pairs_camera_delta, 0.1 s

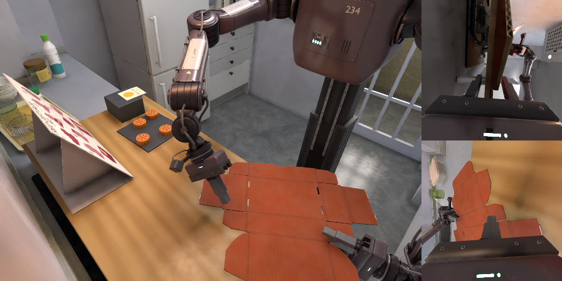R 36 151 698, 46 88 13, -73 29 62, 0. L 289 248 678, -84 -34 42, 0 -77 -63, 45. Camera 711, -1 -77 -64

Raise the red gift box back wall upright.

R: position x=-1 y=+0 z=+0 grip=+1 | L: position x=-1 y=-1 z=+0
